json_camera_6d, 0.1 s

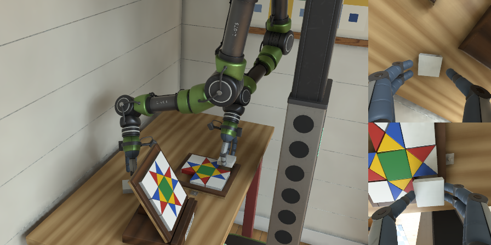R 159 132 1510, -3 89 45, 39 -40 83, 53, tips 0 -36 146, 12 35 146, -12 35 147. L -178 180 1395, -3 89 45, 19 45 -87, 65, tips 0 42 145, 12 -41 147, -12 -41 147. Base. Camera 846, 3 -89 -45
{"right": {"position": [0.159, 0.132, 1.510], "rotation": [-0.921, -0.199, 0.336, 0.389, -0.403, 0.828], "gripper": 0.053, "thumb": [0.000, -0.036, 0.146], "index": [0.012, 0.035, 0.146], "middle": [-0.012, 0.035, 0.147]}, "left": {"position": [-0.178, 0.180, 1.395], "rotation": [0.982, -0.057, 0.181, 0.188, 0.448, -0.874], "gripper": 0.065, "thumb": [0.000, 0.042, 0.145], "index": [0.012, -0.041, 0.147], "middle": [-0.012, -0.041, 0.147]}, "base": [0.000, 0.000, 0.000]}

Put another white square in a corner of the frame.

{"right": {"position": [0.161, 0.138, 1.508], "rotation": [-0.924, -0.195, 0.328, 0.380, -0.401, 0.834], "gripper": 0.038, "thumb": [0.000, -0.030, 0.145], "index": [0.012, 0.029, 0.146], "middle": [-0.012, 0.029, 0.146]}, "left": {"position": [-0.182, 0.184, 1.396], "rotation": [0.984, -0.045, 0.171, 0.173, 0.444, -0.879], "gripper": 0.066, "thumb": [0.000, 0.042, 0.145], "index": [0.012, -0.040, 0.147], "middle": [-0.012, -0.040, 0.147]}, "base": [0.000, 0.000, 0.000]}
